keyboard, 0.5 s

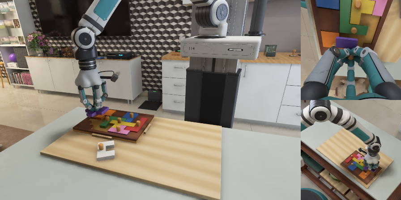R -227 289 650, 0 100 0, -92 0 -39, 8, tips 0 -12 146, 11 -4 147, 7 9 147, -7 10 146, -12 -4 146. Camera 376, -1 38 92, 100 3 0

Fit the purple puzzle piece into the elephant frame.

> f19 w1 x8
